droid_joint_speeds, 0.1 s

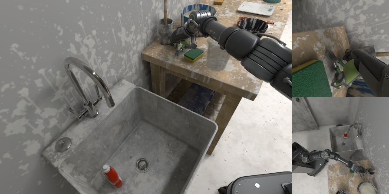R joints 121 32 -75 51 -121 44 124, 369 -709 298, -31 -31 -90, 82 -57 -9, 35, tips 18 18 99, 18 87 99, 6 50 71, -12 46 63, -26 44 58. Torso joints 469. Camera 565 20 798, 1 -65 -76, -99 9 -9

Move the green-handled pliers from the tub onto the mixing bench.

[0.15, -0.12, -0.21, -0.02, -0.04, 0.22, 0.07, 0.59, 0.000, 0.000, 0.000, -0.002, -0.020, -0.007, 0.000, 0.000, 0.000, 0.000, 0.000, 0.000, 0.000, 0.000, 0.000, 0.000]
